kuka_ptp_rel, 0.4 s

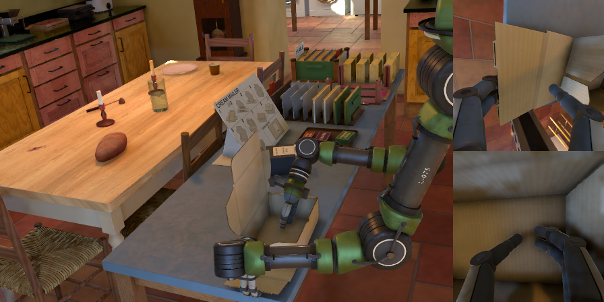R joints -8 6 91 45 -80 86, 552 -66 24, 28 11 -95, 8 -99 -9, 19, tips 0 -19 146, 12 17 146, -12 17 146. L joints 21 14 78 64 -107 83, 525 234 39, 3 -42 -91, 4 -91 42, 67, tips 0 42 145, 12 -41 147, -12 -42 147. Torso joints 625. Base. Camera 49 1240 915, 42 -81 -41, -90 -42 -11

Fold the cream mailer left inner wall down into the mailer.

R: GRIP(33.5)
L: PTP_REL {A1 -2.94, A2 -5.25, A3 16.46, A4 2.93, A5 1.72, A6 4.58}
L: GRIP(66.5)
L: SET_index({index_x 0.0, index_y -0.6, index_z -1.0})
L: SET_middle({middle_x 0.0, middle_y 1.0, middle_z -0.9})
